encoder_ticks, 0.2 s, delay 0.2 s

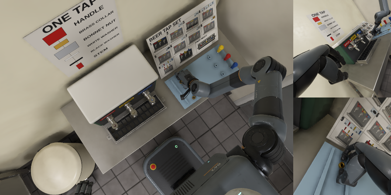R joints 44 65 -114 90 -17 -39 141, 451 -335 807, 1 -1 -100, 97 -26 1, 12, tips 17 26 107, 26 66 109, 6 44 75, -13 40 66. L joints -40 41 9 92 -49 58 69, 330 371 976, 37 -39 -84, -60 59 -54, 22, tips 17 -27 123, 25 -66 124, 6 -66 125, -14 -66 121. Torso joints 843. Base. Camera 316 44 2107, 15 -13 -98, -65 -76 0
2554,2789,751,3070,1849,1607,3653,12,17,26,107,26,66,109,6,44,75,-13,40,66,1598,2509,2154,3099,1489,2712,2830,22,17,-27,123,25,-66,124,6,-66,125,-14,-66,121,843,0,0,2048

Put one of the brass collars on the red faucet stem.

2553,2788,751,3069,1849,1607,3653,4,17,31,107,24,58,109,6,44,76,-13,40,66,1598,2509,2154,3099,1489,2712,2831,22,17,-27,123,25,-66,124,6,-66,125,-14,-66,121,843,0,0,2048
